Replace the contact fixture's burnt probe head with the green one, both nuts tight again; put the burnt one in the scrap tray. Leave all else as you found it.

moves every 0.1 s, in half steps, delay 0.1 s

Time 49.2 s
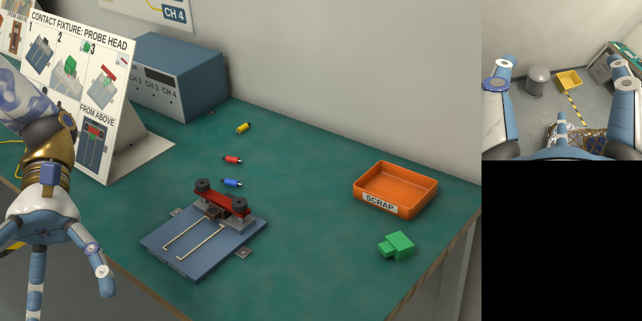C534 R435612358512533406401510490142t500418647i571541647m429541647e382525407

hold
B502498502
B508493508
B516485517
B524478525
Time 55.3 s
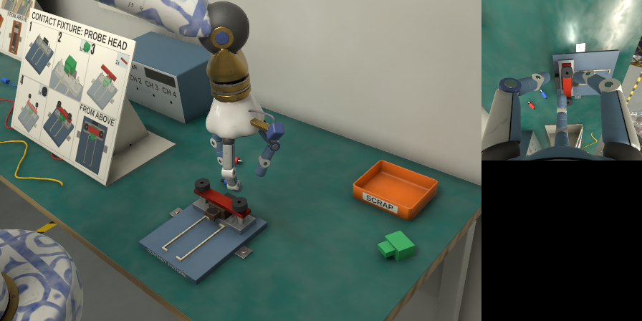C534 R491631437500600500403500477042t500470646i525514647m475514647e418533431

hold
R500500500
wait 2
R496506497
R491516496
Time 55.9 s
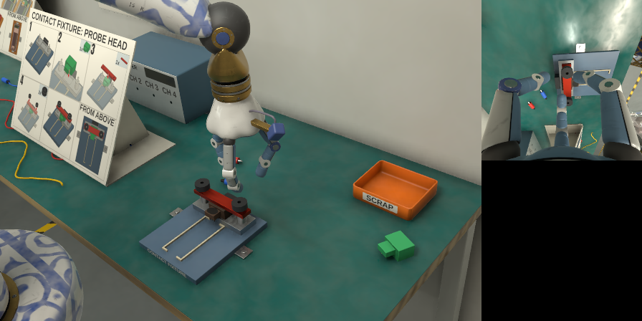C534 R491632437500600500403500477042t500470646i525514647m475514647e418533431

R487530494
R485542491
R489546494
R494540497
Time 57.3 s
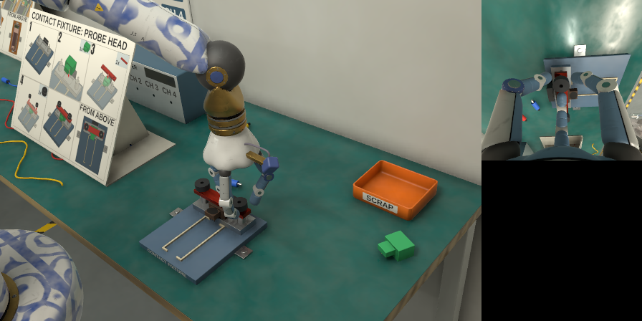C534 R488645436500600500403500476033t500474647i521512647m479512647e420538434

R500500498500494500500t500506500i495497500m505497500
R500500498500490500500t500506500i495497500m505497500
R500500500500480500500t500501500i495497500m505497500
R500500500500470500500t500505497i495497497m506497497
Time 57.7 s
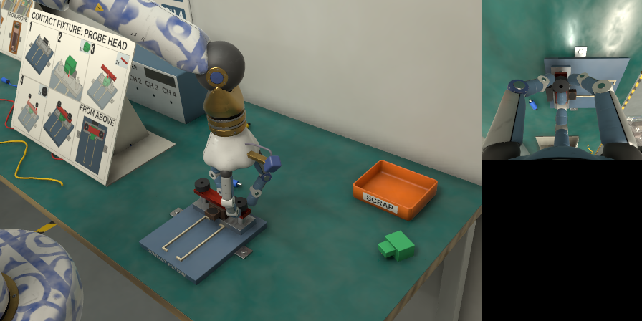C534 R488645436500600500405500468025t500478648i517510648m482510648e420537433

R500500500500454500500t500511495i488492493m513493493
R500500500500438500500t500517492i481488488m520490488
R500498500500414500500t500517492i481487488m521490488e513484482
R500498500500394502500
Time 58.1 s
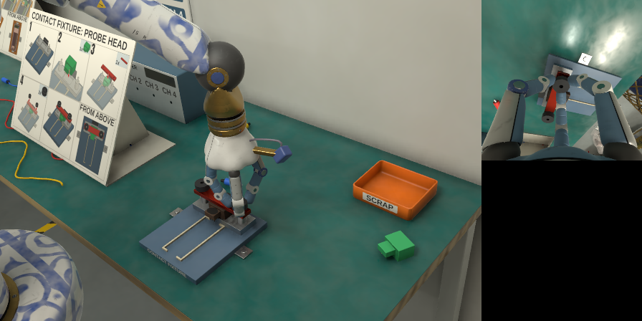C534 R488645436500600500430500429022t500480646i515510646m484508646e423534430

R498498500502384502500i481486488
R498498500502382500500
R498498502502382500500
R498498502500384500500
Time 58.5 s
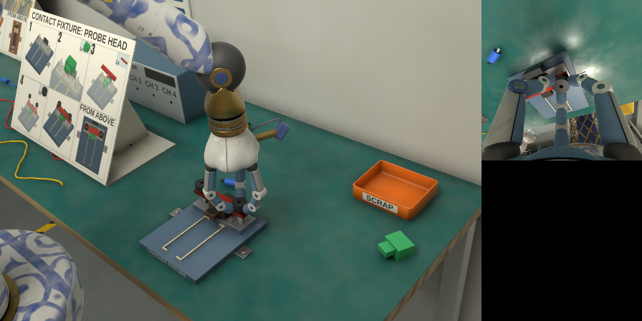C534 R488645436500600500520500402021t500480646i516510647m484509646e428529424

R498498502500384500500
R498498502500384500500
R496498501502382502500
R496498501502382502500t500515493i481485488m520490488
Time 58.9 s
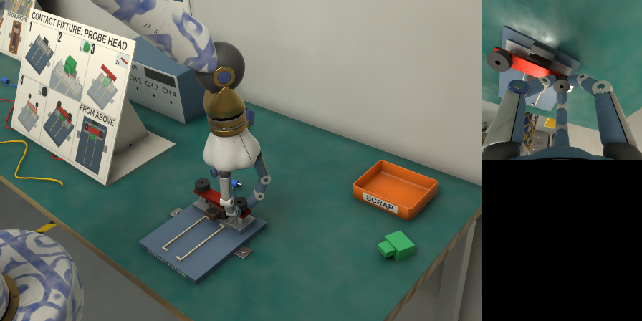C534 R489645436501600500582500443021t500481646i516510647m484509647e433526417

R496498501500384502500
R496498501500382502500
R496498499500384502500
R496498499502384500500
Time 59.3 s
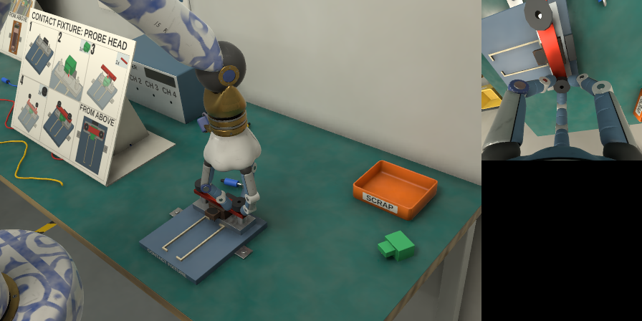C534 R489645436500600500593500536021t500481646i516510647m484509647e438524410

R496498501502384502500i481484487m521489487
R496498501500382502500e518496477
R496498499500382500500
R496498499500384500500
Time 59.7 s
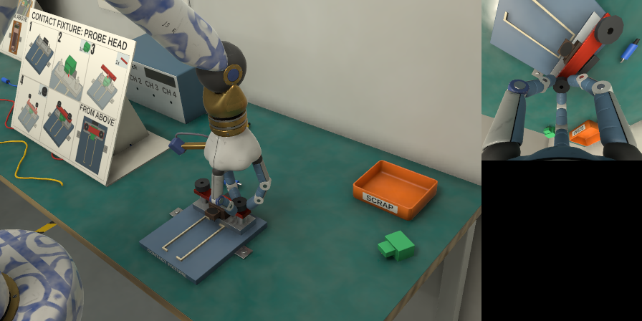C534 R489645436500600500543500590021t500481646i515510646m483509647e442523405

R496498499500384502500
R496498499500382502500
R496498499500382500500i483484488m522491487
R496498499500382500500
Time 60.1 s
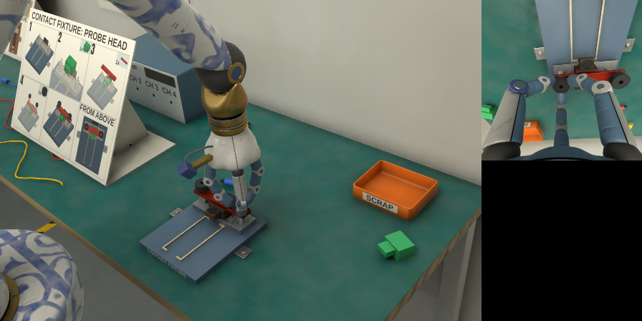C534 R488645436500600500458500591021t500480646i515509646m484508646e447523399

R496498499500384502500
R496498499500384502500
R496498499502382500500
R498498500502382500500i482486488m520492489
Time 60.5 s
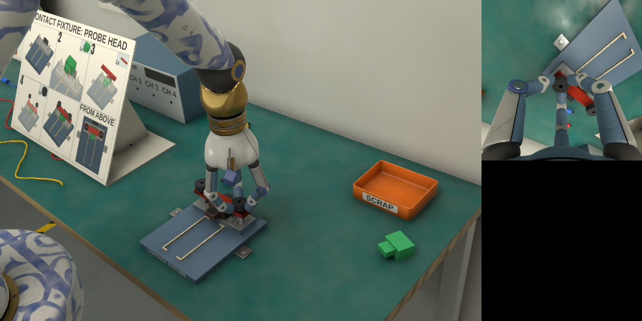C534 R488645436500600500404500527021t500479647i516508646m485508646e452524392

R498498500500382500500
R498498500500384500500
R498498500502386500500e519510473
R498498502502392502500i480487487m518491489e527516464
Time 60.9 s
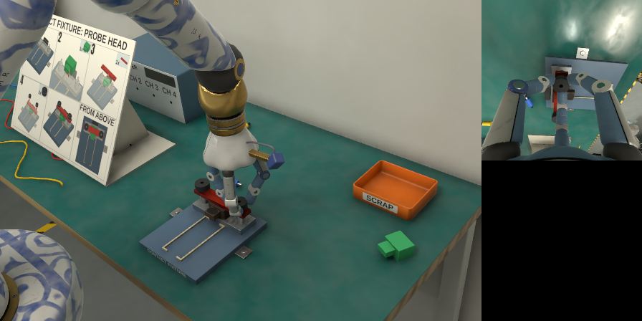C534 R488645436501600500417500444021t500480646i517508646m486509646e457526386

R498496502500432500500
R500498502500474500500
hold
hold
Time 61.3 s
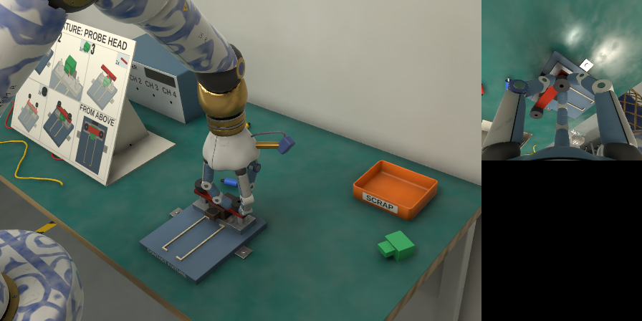C534 R488645436501600499439500421021t500480646i518508647m486510646e460528383

R500496502502504500500t500512495i484490491m513492493
R500496500502510500500t500504499i494496498m505497498
R500496500500526500500t500499500i501500500m499500500
R500498500500548502500t500499500i501500500
